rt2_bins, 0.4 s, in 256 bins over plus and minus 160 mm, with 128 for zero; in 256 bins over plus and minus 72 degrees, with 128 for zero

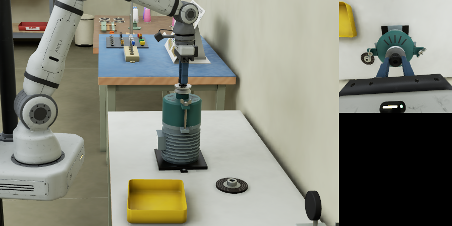R 499 250 1023, 1 0 -100, -24 97 0, 30. Base. Camera 558 -1609 1531, -5 95 -32, 100 6 3

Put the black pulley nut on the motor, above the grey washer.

0 128 128 128 129 128 46 209 128 128 128
